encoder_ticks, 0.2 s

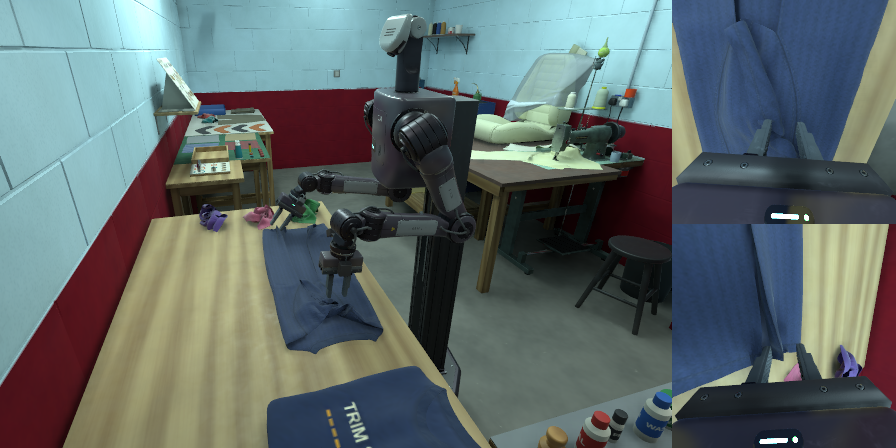R joints -19 -5 8 118 -20 -61 -88, 471 -210 839, 61 11 -79, 78 11 62, 35. L joints -31 -6 11 135 8 -96 -102, 303 284 849, 12 1 -99, -98 -14 -12, 35. Torso joints 760. Base. Camera 424 1143 1463, -12 -90 -42, -99 14 0
1826,1986,2137,3394,1821,1359,1050,35,1695,1978,2168,3582,2142,951,888,35,760,0,0,2048

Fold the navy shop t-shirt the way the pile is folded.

1834,1979,2141,3413,1809,1303,1057,35,1714,1996,2167,3588,2138,898,903,35,759,0,0,2048
